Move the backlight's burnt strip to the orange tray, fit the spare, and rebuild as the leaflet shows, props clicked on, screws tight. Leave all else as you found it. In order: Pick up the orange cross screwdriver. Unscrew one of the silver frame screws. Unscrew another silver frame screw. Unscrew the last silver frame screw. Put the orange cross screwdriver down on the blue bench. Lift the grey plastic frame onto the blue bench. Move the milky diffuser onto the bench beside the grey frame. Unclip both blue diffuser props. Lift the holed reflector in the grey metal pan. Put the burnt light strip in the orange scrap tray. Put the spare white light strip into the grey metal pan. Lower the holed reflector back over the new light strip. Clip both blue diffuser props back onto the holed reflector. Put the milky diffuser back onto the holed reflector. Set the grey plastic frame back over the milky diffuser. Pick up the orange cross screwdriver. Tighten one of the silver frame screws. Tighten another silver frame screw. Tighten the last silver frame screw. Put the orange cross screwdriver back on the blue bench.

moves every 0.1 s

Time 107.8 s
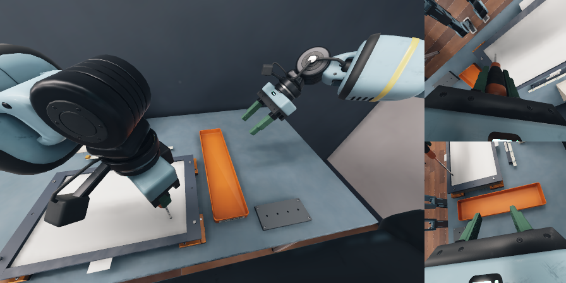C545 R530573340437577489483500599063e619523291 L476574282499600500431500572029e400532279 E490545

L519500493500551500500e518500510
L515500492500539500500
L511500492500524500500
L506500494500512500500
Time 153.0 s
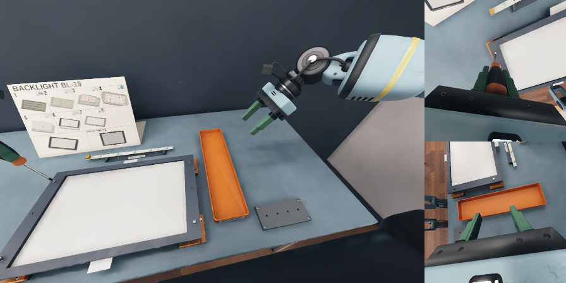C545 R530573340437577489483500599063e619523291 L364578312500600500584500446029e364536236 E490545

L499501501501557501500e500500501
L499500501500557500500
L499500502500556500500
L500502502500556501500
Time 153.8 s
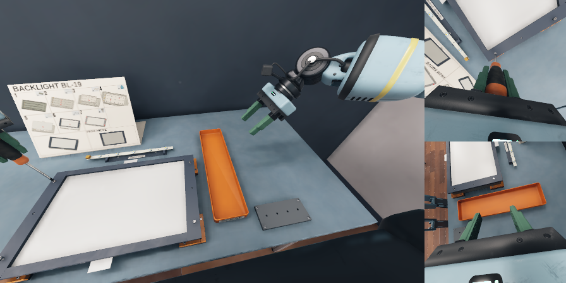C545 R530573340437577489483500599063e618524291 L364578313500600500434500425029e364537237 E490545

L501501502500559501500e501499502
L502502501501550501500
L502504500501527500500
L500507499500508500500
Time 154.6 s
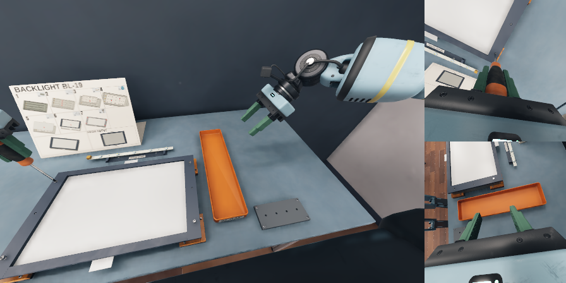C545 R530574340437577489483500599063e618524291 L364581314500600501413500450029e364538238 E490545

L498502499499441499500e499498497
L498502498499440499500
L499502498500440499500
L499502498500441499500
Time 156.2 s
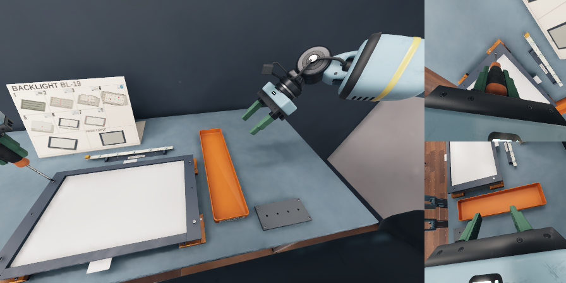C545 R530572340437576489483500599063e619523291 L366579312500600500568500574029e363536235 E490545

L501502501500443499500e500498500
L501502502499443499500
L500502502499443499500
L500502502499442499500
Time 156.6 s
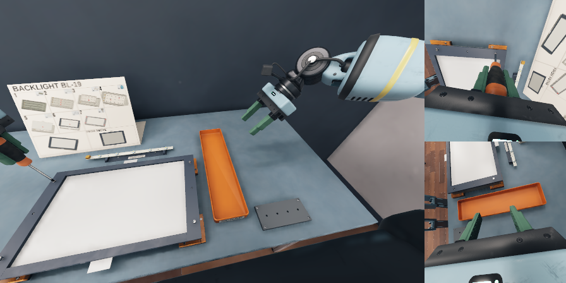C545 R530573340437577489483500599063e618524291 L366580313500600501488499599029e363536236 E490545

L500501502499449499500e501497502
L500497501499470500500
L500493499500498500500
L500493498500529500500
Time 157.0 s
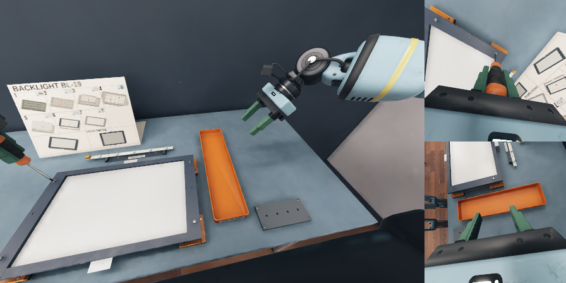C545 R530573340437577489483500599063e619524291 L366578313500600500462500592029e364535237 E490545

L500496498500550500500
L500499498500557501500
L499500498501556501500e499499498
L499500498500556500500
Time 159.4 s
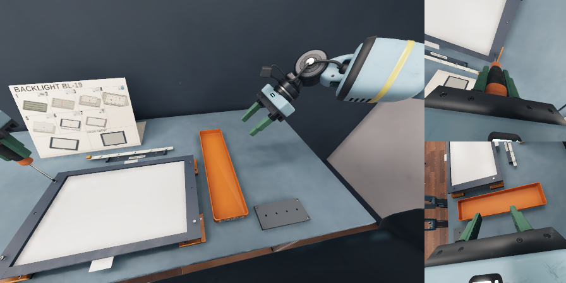C545 R530574340437577489483500599063e618524291 L365581314500600500404500473029e364538238 E490545

hold
hold
hold
L498502500500475499500
L497502499500450499500
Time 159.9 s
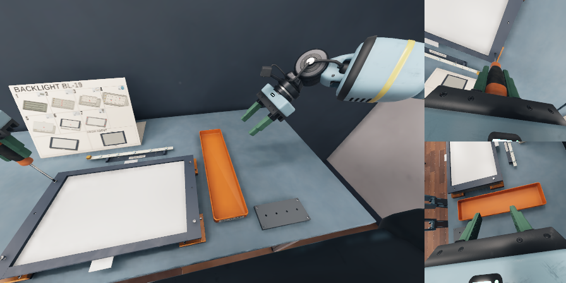C545 R530574340437577489483500599063e618524291 L365581314500600500408500460029e364538238 E490545

L498502498500441499500e499498499
L498502498499440500500
L499502498499440499500
L499502498499441499500
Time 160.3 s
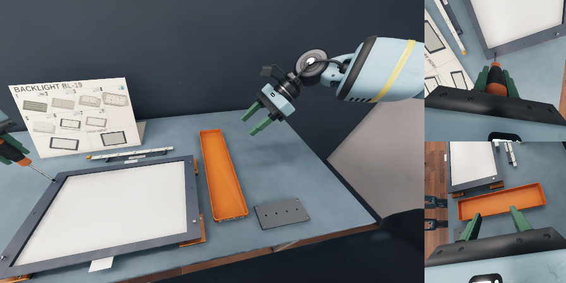C545 R530574340437576489483500599063e618524291 L364580313500600501473500404029e364538237 E490545

L499502498499442499500e499499497
L500502498500442499500
L500502498500442500500
L501502498499442500500
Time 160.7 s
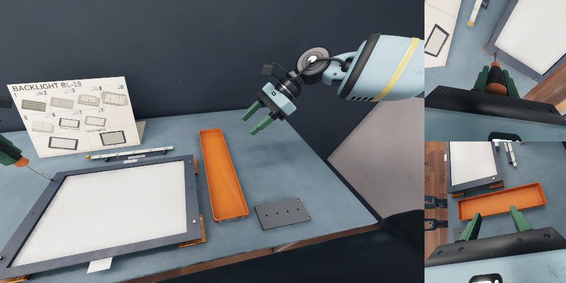C545 R530573340437576489483500599063e618523291 L364579312500600501554501416029e363537236 E490545

L501502498499442499500e500497500
L501502499500442499500
L501502499500442499500
L502502500499443500500
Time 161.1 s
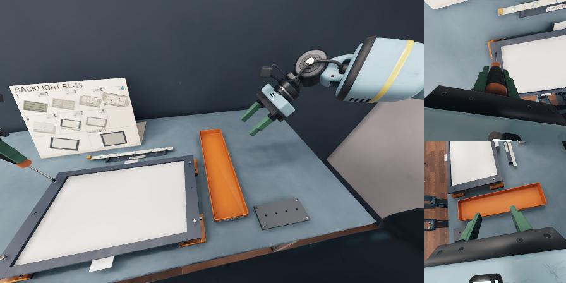C545 R530574340437577489483500599063e618524292 L365581312500600501599500487029e363538236 E490545

L502502500499443500500e500498501
L501502500499443499500
L501502500500443499500
L501502501500443499500
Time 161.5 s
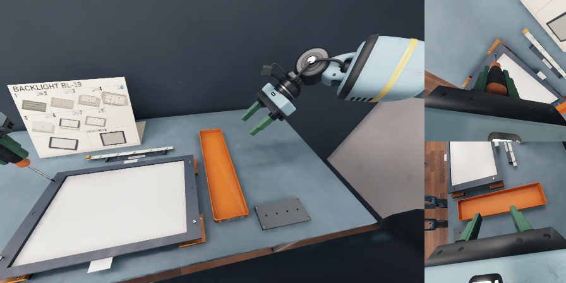C545 R530573340437576489483500599063e618524291 L365580312500600501582500557029e363537235 E490545

L501502502499443499500e501497503
L501502502499443499500
L500502502499442500500
L500502502499441499500
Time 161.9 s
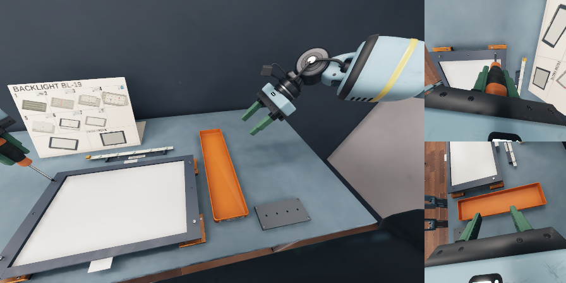C545 R530573340437576489483500599063e618524291 L366580313500600500500500600029e363536236 E490545

L499501501500448499500
L499496500500470500500e500496499
L500493500500497500500
L500493499500528500500
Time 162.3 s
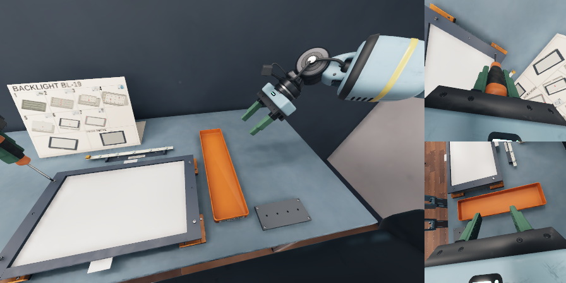C545 R530573340437577489483500599063e619524291 L366578313500600501457500590029e364535236 E490545

L501496498500550501500
L500499497500557501500e499499497
L499500498500557501500
L498500498500556500500
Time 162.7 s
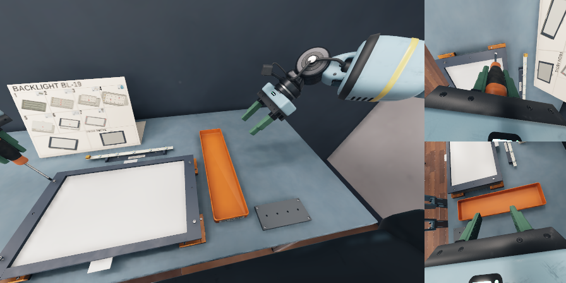C545 R530573340437577489483500599063e619523291 L366577312500600501534500594029e364535236 E490545

L499501498500556500500
L498500499500556501500e500499500
L498500499500557501500
L499500500500557500500
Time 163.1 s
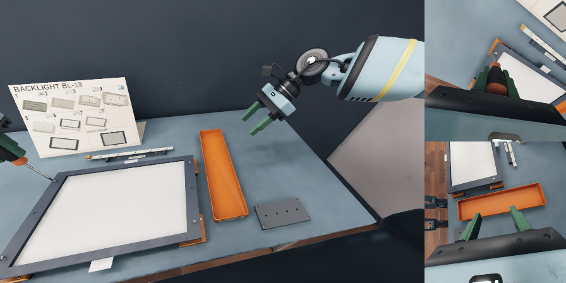C545 R530574340437576489483500599063e618524291 L365578312500600500593500536029e363536236 E490545

L498502500500556500500
L498500501501557501500e500499501
L498500501501557501500
L499500501500557501500
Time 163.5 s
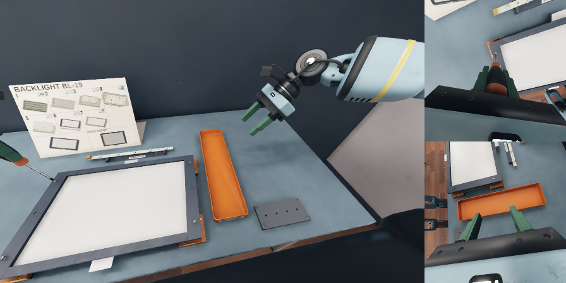C545 R530574340437577489483500599063e618524291 L364579312500600501588500453029e363537236 E490545

L499501501500556501500e500499501
L499500502500556501500
L499499502500556500500
L500499502500557500500
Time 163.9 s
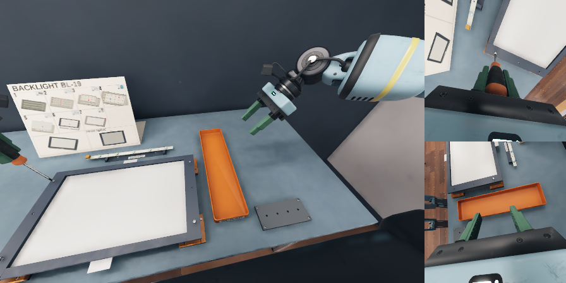C545 R530573340437577489483500599063e619523291 L364578312500600500524500403029e364536236 E490545

L500501502501557500500e500499500
L500501502501557501500
L501500502501558501500
L502500501500559501500
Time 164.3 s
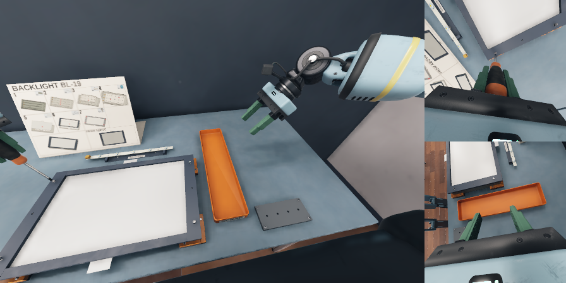C545 R530573340437577489483500599063e619523291 L364578313500600501441500419029e364536237 E490545

L502500501500559500500e501497502
L502502501500548500500
L501504501500525500500
L500507500
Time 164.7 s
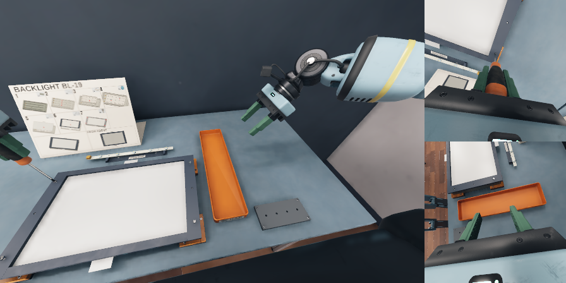C545 R530574340437577489483500599063e618524291 L365580314500600500404500472029e364537238 E490545

L500503500
hold
L500502499500500500500
hold
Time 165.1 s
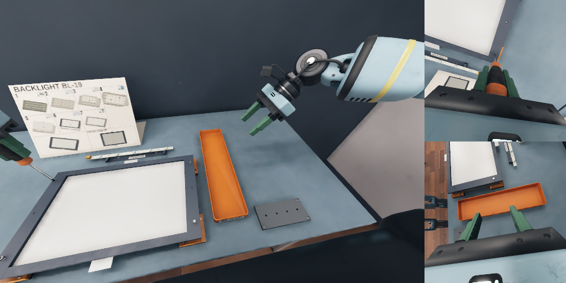C545 R530574340437577489483500599063e618524291 L365580314500600500404500473029e364537238 E490545

hold
L498502500500474499500
L497502500499450499500
L498502499499441499500
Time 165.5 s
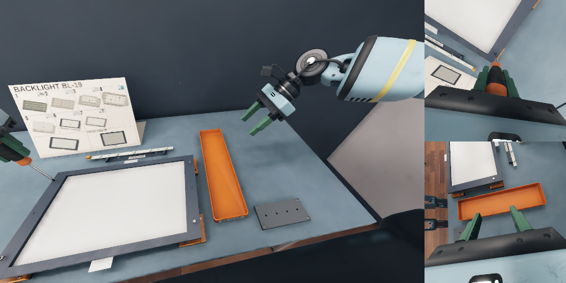C545 R530574340437576489483500599063e618524291 L364580314500600501413501450029e364538238 E490545

L498502498499440500500e499499497
L499502498500440500500
L499502498500441500500
L499502498499442499500e499499497
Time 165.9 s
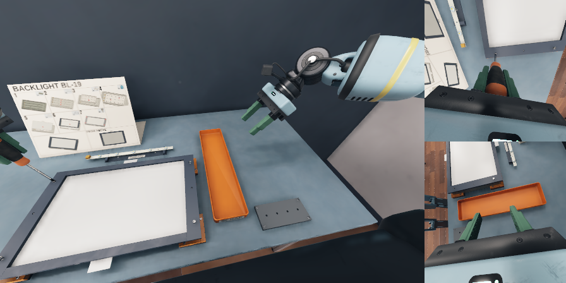C545 R530573340437576489483500599063e618524291 L364579313500600501493501400029e363537237 E490545

L499502498499442499500
L500502498500442500500
L501502498500442500500
L501502499500442499500e499498497
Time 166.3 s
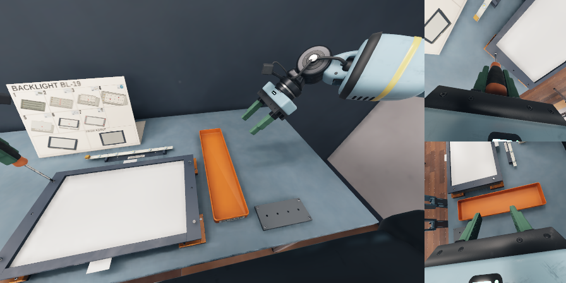C545 R530572340437576489483500599063e618523291 L364579312500600501571500430029e363537235 E490545

L501502499499442499500
L501502499499442499500
L502502500499443500500
L502502500499442500500e500498499
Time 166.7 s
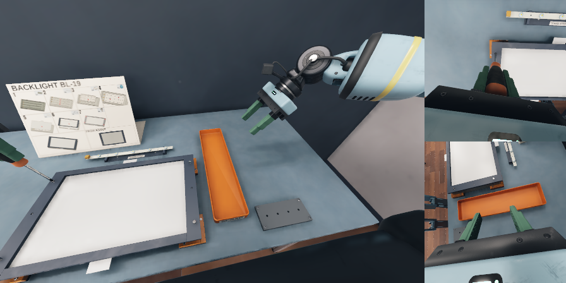C545 R530572339437576489483500599063e619523290 L365579311500600500600500507029e363536235 E490545

L501502500500442500500
L501502501500442499500
L501502501499442499500
L501502502499443499500e501498502
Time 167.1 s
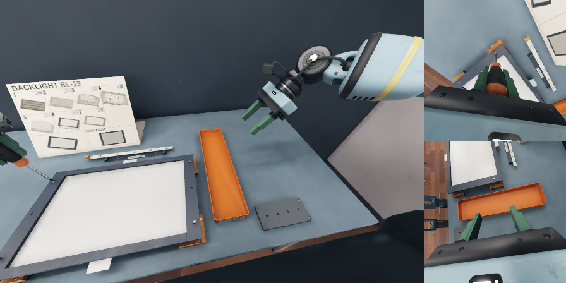C545 R530572339437577489483500599063e619523291 L366579312500600500560500580029e363536235 E490545

L501502502500443500500
L500502502500442500500
L499502502499442499500e501498503
L499500502500448499500
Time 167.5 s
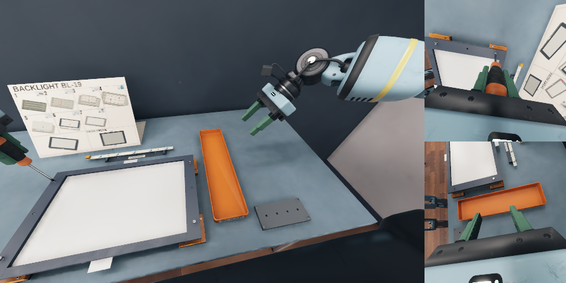C545 R530573340437577489483500599063e618524291 L366579313500600501489499599029e364536237 E490545

L500496501500469500500
L500493500500498500500
L500493499500529500500
L500496498500550501500
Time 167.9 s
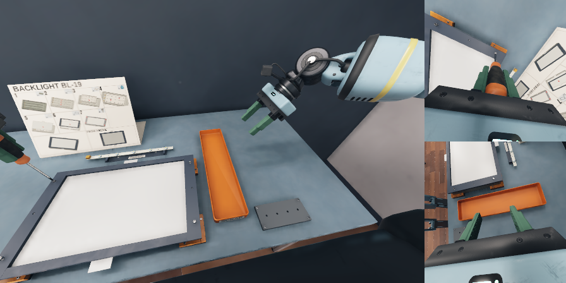C545 R530573340437577489483500599063e618524291 L366578313500600500471500596029e364535237 E490545

L500499497500557501500e499499498
L499500498500557500500
L499500498500556500500
L499500498500556500500
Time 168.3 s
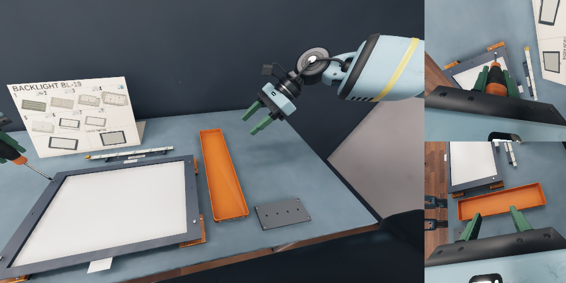C545 R530573340437577489483500599063e619523291 L366577312500600500553500585029e364536236 E490545

L498501499500557501500e499498497
L498500499500557501500
L498500499500556500500
L498500500500556500500
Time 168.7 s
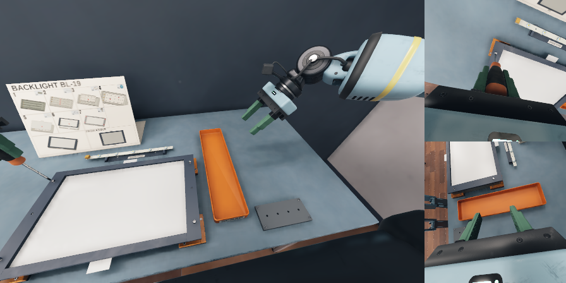C545 R530572340437576489483500599063e619523290 L365577311500600500599500516029e363535235 E490545

L498501501501557501500
L498500501501557501500e500498500
L499500501500557500500
L499500502500557500500
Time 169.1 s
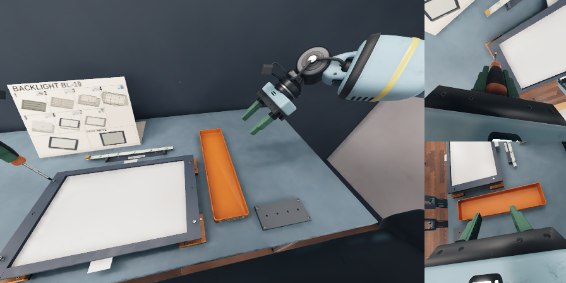C545 R530573340437576489483500599063e619523291 L364577312500600500577500436029e363536236 E490545

L499502502500556501500
L499500502501556501500e500499500
L500500502501557501500
L500499502500557500500
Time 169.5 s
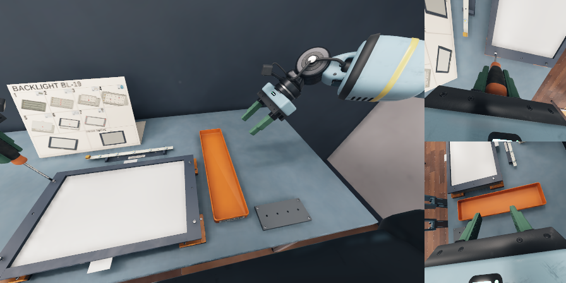C545 R530573340437577489483500599063e619523291 L364578313500600501502501400029e364536236 E490545

L501500502500557500500e501499503
L501501502501558501500
L501500502501559501500
L502500501500560501500
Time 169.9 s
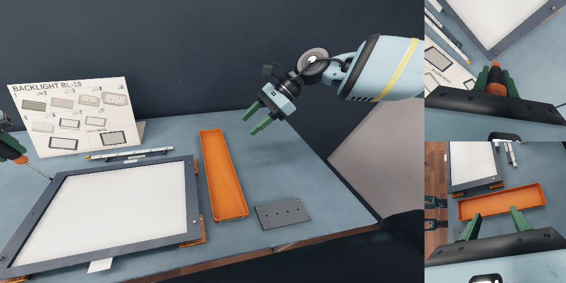C545 R530573340437577489483500599063e619524291 L364578313500600500425500434029e364537237 E490545

L502501501500548500500e500499500
L501505500500524500500
L500505500500507500500
hold
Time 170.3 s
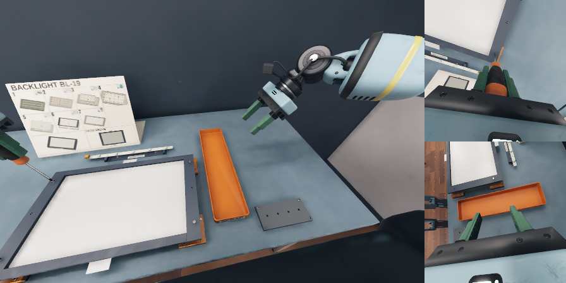C545 R530572339437576489483500599063e619523290 L365578313500600500404500473029e364536237 E490545

L500502500
hold
hold
L498502500500475500500
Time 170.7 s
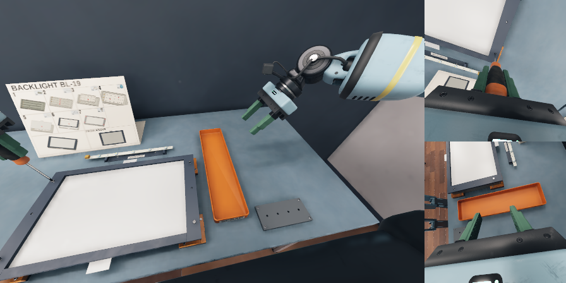C545 R530572339437576489483500599063e619523290 L365578313500600500404500473029e364536237 E490545

L497502499500450500500
L497502499500441499500e499499497
L498502498500440500500
L499502498499441500500
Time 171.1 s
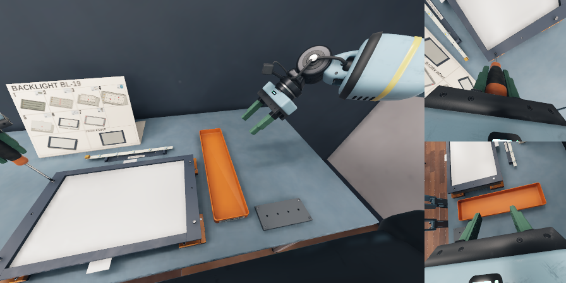C545 R530572339437576489483500599063e619523291 L364579313500600501453501412029e364536237 E490545

L499502498499442500500
L499502498500443499500e499499497
L499502498500443500500
L500502498499442500500
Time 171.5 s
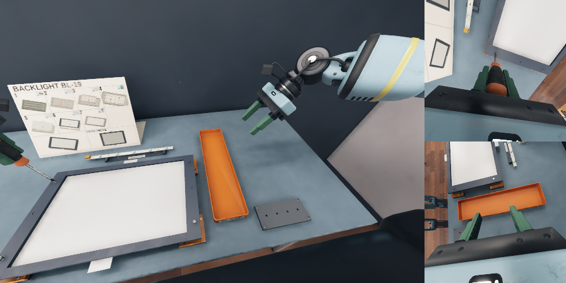C545 R530573340436576489483500599063e618524291 L364580312500600501536501407029e363537236 E490545

L501502498499443500500
L501502498500443500500e499498498
L501502499500443499500
L501502499500443499500
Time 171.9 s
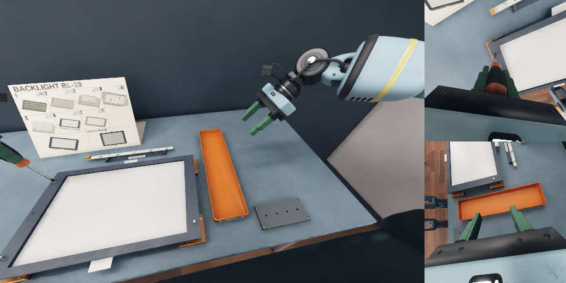C545 R530573340437576489483500599063e618524291 L364580312500600501594500466029e363537235 E490545

L501502500499444500500
L502502500499443500500e500498500
L501502501499443500500
L501502501500443499500
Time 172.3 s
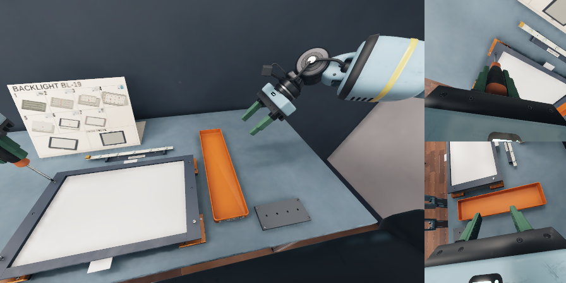C545 R530573340437577489483500599063e618524291 L365579312500600500588500548029e363536236 E490545

L501502501500443499500
L501502501500444500500e500498501
L500502502499443500500
L500502502499443500500
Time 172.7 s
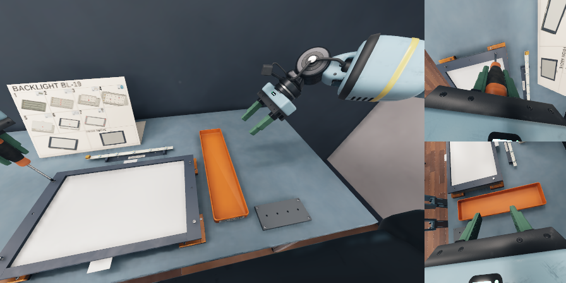C545 R530573340437577489483500599063e618523291 L366579312500600500521500598029e363536236 E490545

L499502502499442500500e501498502
L499501502500448500500
L499496501500470500500
L499493500500498500500
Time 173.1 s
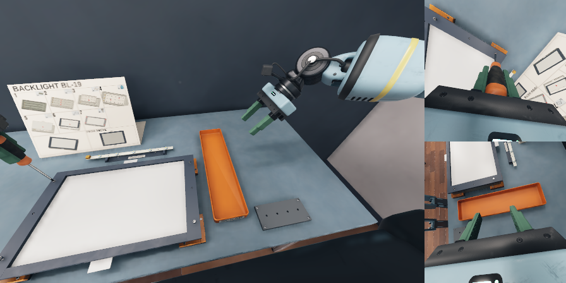C545 R530573340437577489483500599063e619524291 L366579313500600500454500589029e364536237 E490545

L500493498500529500500
L501496498500550501500
L500499498500556501500e499497497
L499500498500557500500
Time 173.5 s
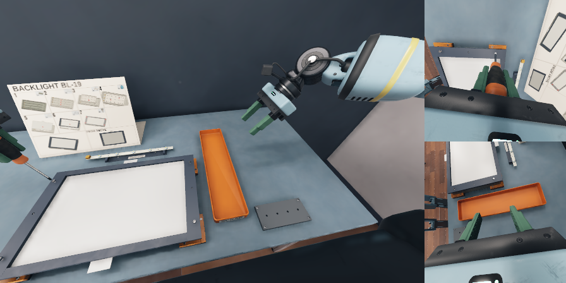C545 R530573340437577489483500599063e619523291 L366577312500600500513500599029e364535236 E490545

L499500498500557500500
L499500498500557500500
L498501498500556501500
L498501499500556501500e500499499
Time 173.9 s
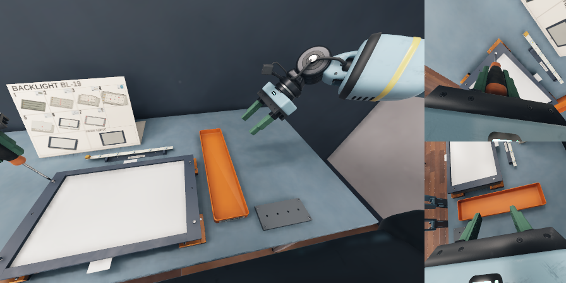C545 R530572340437577489483500599063e619523291 L365577311500600500583500555029e363536235 E490545

L498500500500557500500
L498500501500557500500
L498502500500557501500
L499499501501557501500e500499500
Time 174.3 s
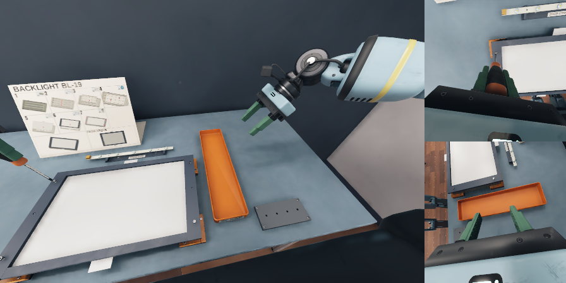C545 R530574340437577489483500599063e618524291 L364578312500600500596500474029e363537236 E490545

L499499501501557500500
L499500502500556500500
L498502502500556501500e500499501
L499500502501557501500
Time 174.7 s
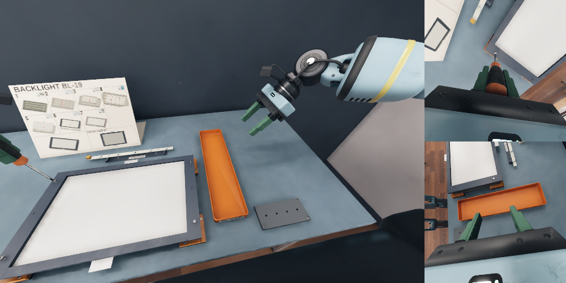C545 R530573340437577489483500599063e618524291 L364578312500600500544500410029e364536236 E490545

L500499501500557500500
L500498502500557500500
L500501502500557501500e501499502
L501501502501558501500
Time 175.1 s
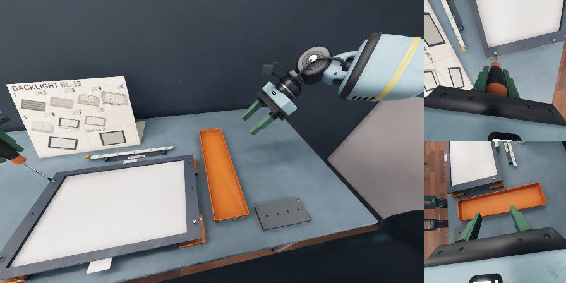C545 R530573340437577489483500599063e619523291 L364577313500600500461500408029e364536237 E490545

L502500502501559500500
L502501501500559500500e500500500
L502502501500549501500
L501504500500525500500
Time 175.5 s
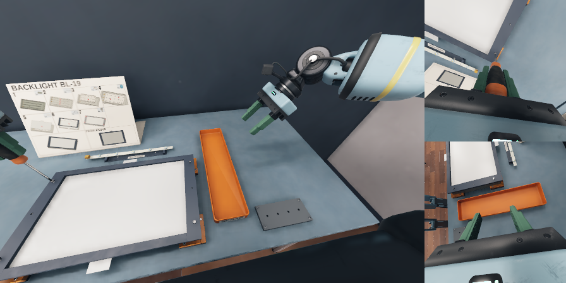C545 R531572339437577489483500599063e619523290 L365577313500600500406500467029e364536237 E490545

L500504500500507500500
hold
L500502500500500500500
hold
L500502500
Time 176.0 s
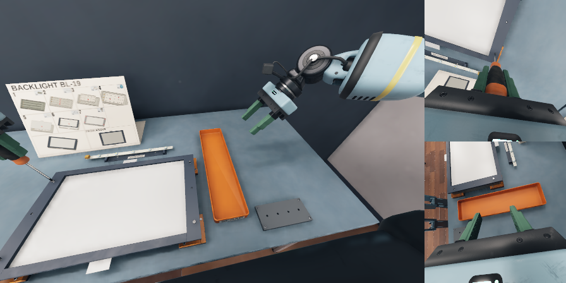C545 R530572339437576489483500599063e619523290 L365578313500600500404500473029e364536237 E490545

L499502500500488500500
L498502499500465500500
L498502499500447500500
L498502499499441500500e500498498
